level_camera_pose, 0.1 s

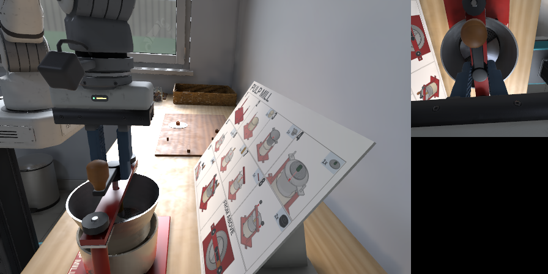R -120 168 294, 0 100 1, -100 0 -9, 21. Base. Camera 1202, 2 36 93, 100 -6 0
R470542323500600501400500491021 B500500500

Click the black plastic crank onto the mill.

R470545323500600501400500491000
